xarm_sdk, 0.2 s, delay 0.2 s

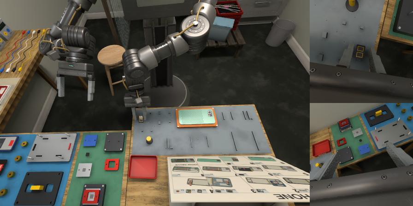R 540 -352 226, 74 -19 -64, -24 -97 1, 110. L 554 -137 32, 47 -1 -88, -4 -100 -1, 34. Camera 874 -42 675, -52 -3 -85, 5 100 -6
right.set_servo_cartesian([540.1, -351.6, 225.7, 179.4, -49.9, -13.2])
right.set_gripper_position(846)
left.set_servo_cartesian([554.4, -136.8, 32.1, -179.6, -28.1, -2.3])
left.set_gripper_position(264)

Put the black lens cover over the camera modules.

right.set_servo_cartesian([540.1, -351.6, 225.5, 179.4, -49.9, -13.3])
left.set_servo_cartesian([554.3, -136.8, 23.3, -180.0, -30.0, -2.2])
